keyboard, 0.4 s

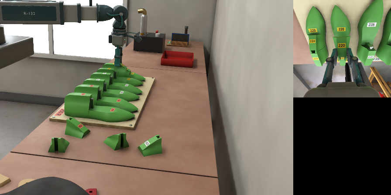R -114 374 1532, -1 100 0, -14 0 -99, 26. Camera 493, 2 33 94, 100 -5 0

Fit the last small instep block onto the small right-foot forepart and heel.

> f12 x25
